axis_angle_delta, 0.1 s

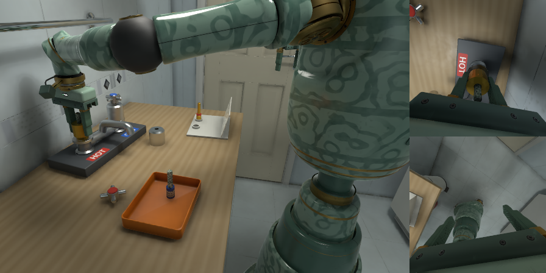R 414 -232 203, 0 0 -100, 0 -100 0, 110. L 439 604 101, 0 0 -100, 85 53 0, 41. Base. Camera -266 698 409, 72 -53 -45, -58 -81 3

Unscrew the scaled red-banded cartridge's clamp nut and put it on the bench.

right position: 0.0 0.0 0.0
left position: 0.0 0.0 -0.1; rotation: -0.02 0.17 0.99 3.0; gripper: 3.1
base: 0.0 0.0 0.0
